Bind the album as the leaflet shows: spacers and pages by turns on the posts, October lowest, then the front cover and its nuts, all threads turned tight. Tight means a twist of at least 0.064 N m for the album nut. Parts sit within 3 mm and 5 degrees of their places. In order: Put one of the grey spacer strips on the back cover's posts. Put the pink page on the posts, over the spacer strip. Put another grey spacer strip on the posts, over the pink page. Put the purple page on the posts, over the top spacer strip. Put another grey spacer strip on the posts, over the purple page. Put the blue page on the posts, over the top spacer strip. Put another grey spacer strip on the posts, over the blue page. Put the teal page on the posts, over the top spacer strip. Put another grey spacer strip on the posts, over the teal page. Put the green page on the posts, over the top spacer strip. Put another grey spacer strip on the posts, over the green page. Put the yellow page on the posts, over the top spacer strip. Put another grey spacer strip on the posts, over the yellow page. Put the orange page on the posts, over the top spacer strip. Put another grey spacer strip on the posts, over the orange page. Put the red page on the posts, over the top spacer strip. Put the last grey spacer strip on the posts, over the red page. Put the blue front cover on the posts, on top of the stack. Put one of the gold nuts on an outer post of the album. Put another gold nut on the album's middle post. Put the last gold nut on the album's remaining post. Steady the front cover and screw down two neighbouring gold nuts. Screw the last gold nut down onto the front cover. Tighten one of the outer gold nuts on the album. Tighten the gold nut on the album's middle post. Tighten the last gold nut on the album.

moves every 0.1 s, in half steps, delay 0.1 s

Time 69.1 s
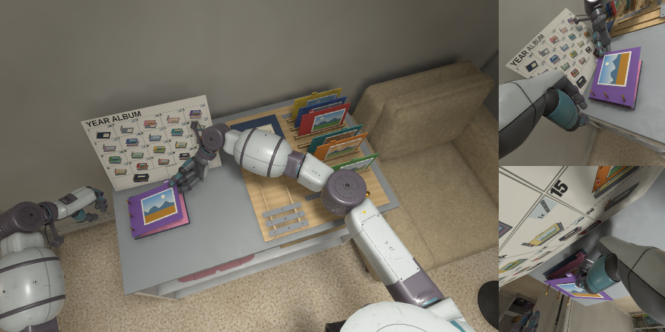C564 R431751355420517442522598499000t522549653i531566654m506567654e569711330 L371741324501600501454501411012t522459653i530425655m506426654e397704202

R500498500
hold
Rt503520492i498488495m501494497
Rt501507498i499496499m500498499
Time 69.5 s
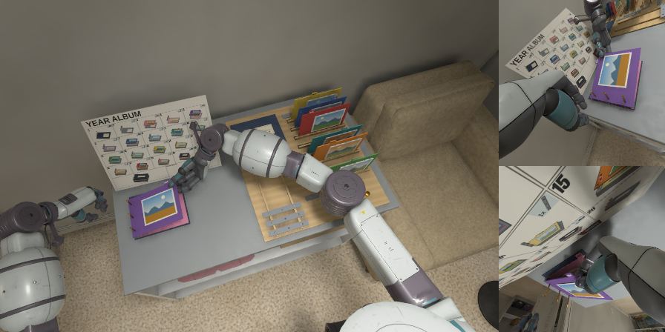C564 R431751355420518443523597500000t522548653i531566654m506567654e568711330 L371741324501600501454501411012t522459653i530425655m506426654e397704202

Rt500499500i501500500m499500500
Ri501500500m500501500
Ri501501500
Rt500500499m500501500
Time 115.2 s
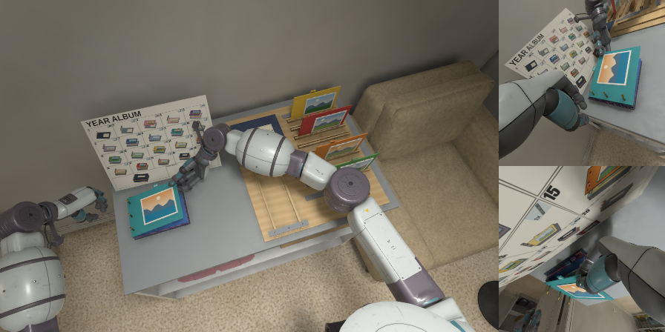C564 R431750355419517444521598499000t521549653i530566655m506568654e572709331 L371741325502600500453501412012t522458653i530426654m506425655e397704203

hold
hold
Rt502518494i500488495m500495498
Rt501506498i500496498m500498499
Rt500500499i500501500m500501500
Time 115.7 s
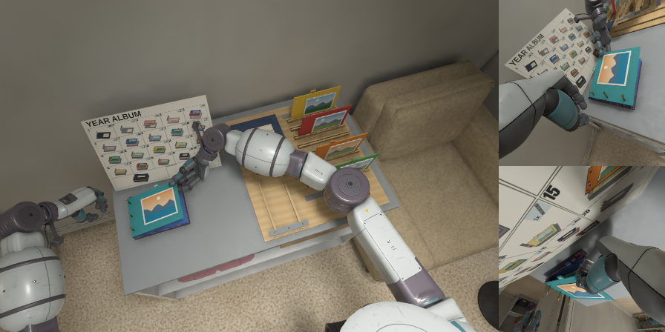C564 R431750355419517444521598499000t521548653i530566655m506568654e571709331 L371741325502600500453501412012t522458653i530426654m506425655e397704203

Rt500500499
Rt501500500i500501500m500501500
Rt501500500i500501500m500501500
Rt500498500i500503500m500503500
Rt500494500i499508500m500506500
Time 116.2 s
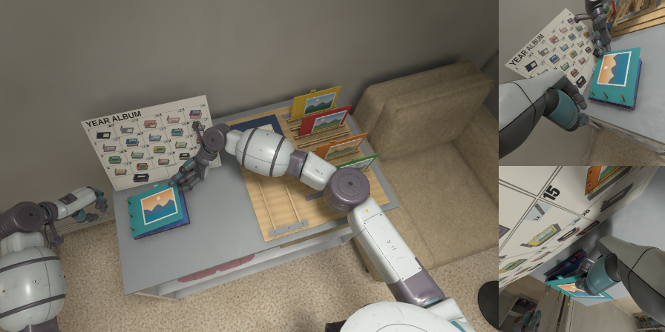C564 R431750355419517444521598499003t522546653i530568655m505570655e571709331 L371741325502600500453501412012t522458653i530426654m506425655e397704203

Rt500495500i500507500
Rt500497500i500504500m500503500
R501502498501500498500 L504500499500498500500
R503508497504500493500 L521502498500496500500
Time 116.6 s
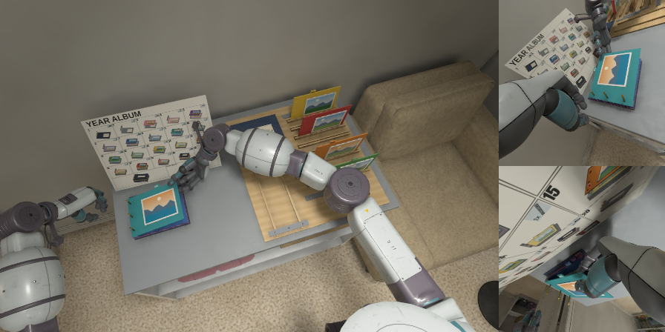C564 R431750355419517444521598499014t521541653i530575655m505576655e571709331 L371741324502600500453501412012t522458653i530426654m506425655e397704203

R506512493510500488500i500499500e500494500 L544504498500494500500
R519516491512500487500e514498508 L571504498502492501500
R536518491512500487500m501499499 L592506497502488501500
R558506494510498493500 L607506495500486500500
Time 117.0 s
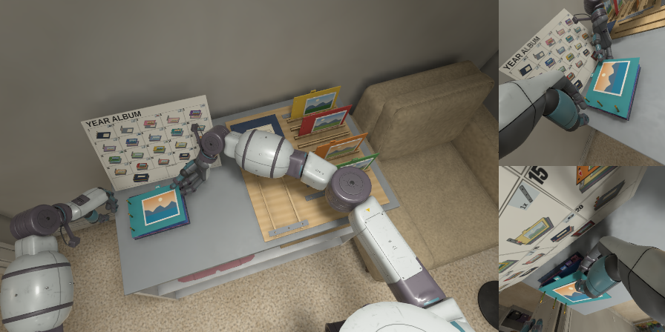C564 R434754354421527446529596505013t521541653i530574655m505576655e572708331 L382742324501600501458501409012t522458653i530426654m506425655e397705197

R574492494511498499500 L613508497501486498500
R592480497513498506500m500499500 L613508497501486498500
R602470498516496509500e629466530 L614510495501486498500
R610464502520494510500e635462522 L614508495501484498500
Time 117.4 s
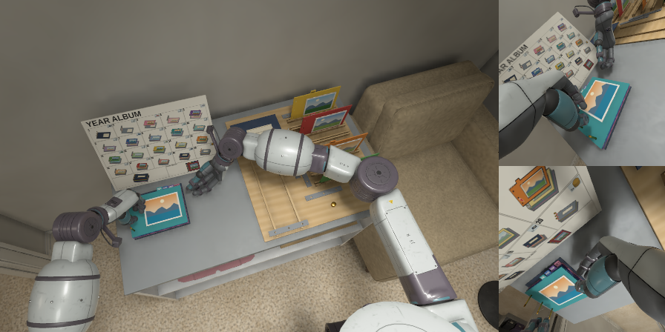C564 R451752353421531448528595515013t521541653i530574655m506575654e591704338 L406744323501600500469501405012t522458653i530426654m506425655e398706190

R610460500520494510500e629466514 L613508497501484498500
R608462500518494509500e627474505 L611508496501486498500
R608464502521494508500e621470497 L613510497500486500500
R608464502521494508500e621476491 L613510497500486500500
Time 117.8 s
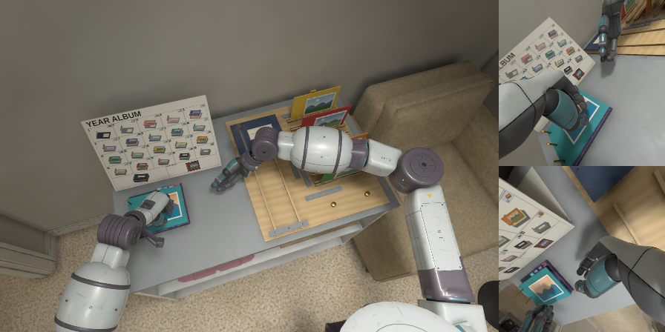C564 R474744353420533450520593530013t521541653i530574655m506574654e619697341 L430746323501600501480501402012t522458653i530426654m506425655e398706188

R608462502520494510500e621482485 L613510497501486498500
R608466502518496509500e621488478 L613510497501486498500
R608464502518496509500e618486471 L613508497500486500500
R608466500518494509500e618494465 L613508497500484500500e498488564
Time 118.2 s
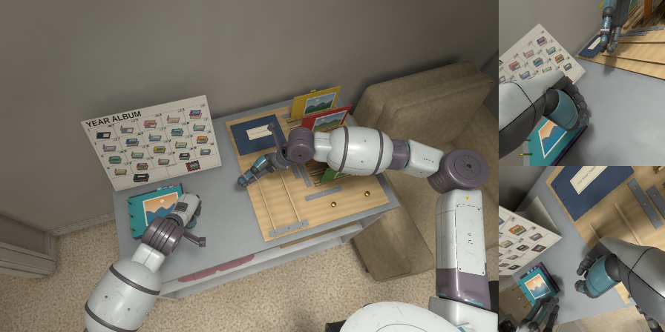C564 R497737353419535453513589544013t521541653i530574655m506574654e646692338 L455748322501600501491501400012t522458653i530426654m506425655e397706194

R608464502520494510500e615500460 L613508497501484498500e504484574
R609464506520494510500e611502455 L613510497501486498500
R608464508520496510500 L614510495498486499500
R607466510518496509500 L614510495498486499500
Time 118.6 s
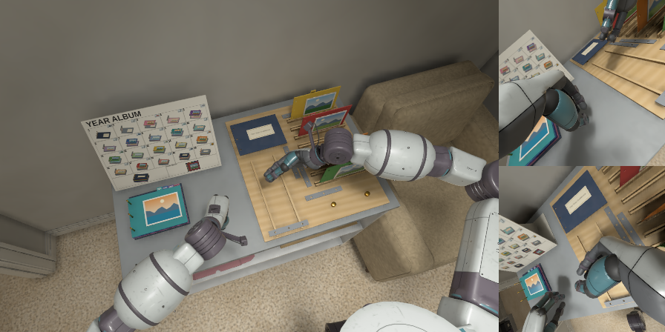C564 R521729354418536456505582558013t521541653i530574655m506574654e671691329 L479750321501600501502501400012t522458653i530426654m506425655e398703209

R606466514518496509500e600514441 L615510498500486500500e526486622
R607466518520494510500e595514438 L615510498500486500500e535484631
R607466520520494510500e590514434 L615508498500484500500e547482640
R606466522520496510500 L613510497498484499500e559484644
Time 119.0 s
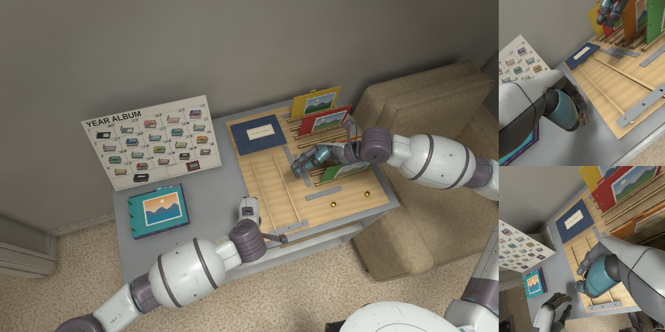C564 R543722357417537459498572569013t521541653i530574655m506574654e692694316 L503752320501600501513501401012t522458653i530426654m506425655e403700234

R605464524520496510500 L613510497498486499500e571482643
R605468526520496510500 L611510496498486499500e581488640
R604464528520496510500 L607508497500486500500e587488631
R604466530520496510500 L588508496500488500500
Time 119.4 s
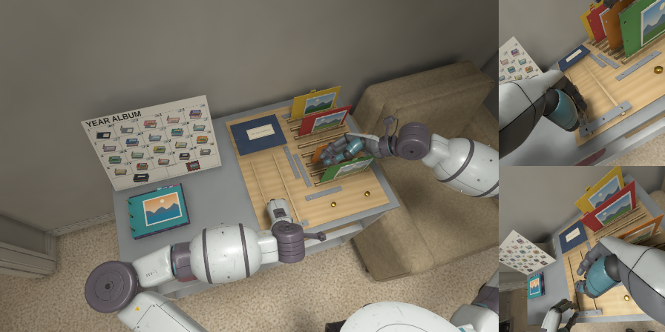C564 R566714362415537462491560579013t521541653i530574655m506574654e709697302 L526754320502600500524500403012t522458653i530426654m506425655e417697264

R604464530520496510500 L567506498499492502500
R602466529518496509500 L546504499500496500500
R602466527520496510500 L530502498500496500500
R604468530520496510500e537508442 L513500498
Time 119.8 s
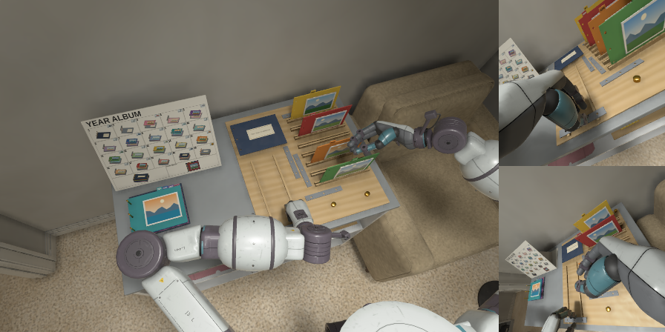C564 R588707368414536465484547587013t521541653i530574655m506574654e720702288 L540755320501600501530500405012t522458653i530426654m506425655e432697282

R606470530520496510500 L504500499
R606480528524494511500
R604500528525494513500
R592532526527494514500
